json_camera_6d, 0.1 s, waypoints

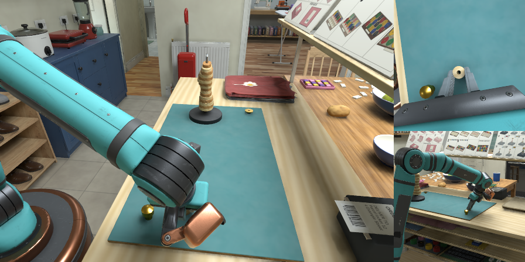R -29 173 541, 6 51 86, 99 7 -10, 24. Camera 461, 0 -86 -52
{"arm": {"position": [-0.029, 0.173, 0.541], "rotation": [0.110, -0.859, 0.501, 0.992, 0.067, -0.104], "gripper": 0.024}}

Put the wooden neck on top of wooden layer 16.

{"arm": {"position": [-0.029, 0.168, 0.541], "rotation": [0.110, -0.860, 0.499, 0.992, 0.067, -0.105], "gripper": 0.016}}
